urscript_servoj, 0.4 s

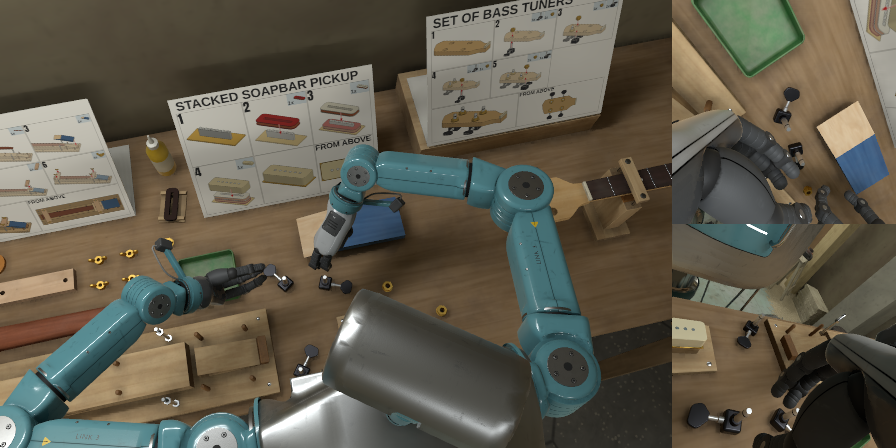R joints 86 17 -92 84 117 -70 -72, 392 18 134, -2 1 -100, -66 75 2, 36, tips 15 22 124, 23 73 125, 6 73 125. L joints 91 82 -104 132 109 -39 135, 363 169 199, 20 -97 -13, 3 -12 99, 24, tips 15 -28 124, 23 -67 125, 6 -66 125. Torso joints 358. Base. Camera 18 88 1273, 36 -7 -93, -21 -98 0
servoj([1.4929, 0.2882, -1.6009, 1.4644, 2.0498, -1.2163, -1.2482]) # right
rq_move(159) # right
set_thumb([0.015, 0.022, 0.124]) # right
set_index([0.023, 0.073, 0.125]) # right
set_middle([0.006, 0.073, 0.125]) # right
servoj([1.5944, 1.4306, -1.8165, 2.2971, 1.9034, -0.6830, 2.3582]) # left
rq_move(191) # left
set_thumb([0.015, -0.028, 0.124]) # left
set_index([0.023, -0.067, 0.125]) # left
set_middle([0.006, -0.066, 0.125]) # left
set_torso([0.358])
set_base([0.000, 0.000, 0.0000])

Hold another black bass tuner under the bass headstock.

servoj([1.4339, 0.0627, -1.6455, 1.2365, 2.0460, -1.4103, -1.6251]) # right
rq_move(145) # right
set_thumb([0.016, 0.019, 0.124]) # right
set_index([0.023, 0.075, 0.125]) # right
set_middle([0.006, 0.075, 0.125]) # right
servoj([1.5943, 1.4298, -1.8167, 2.2973, 1.9029, -0.6822, 2.3588]) # left
set_thumb([0.015, -0.027, 0.124]) # left
set_middle([0.006, -0.067, 0.125]) # left
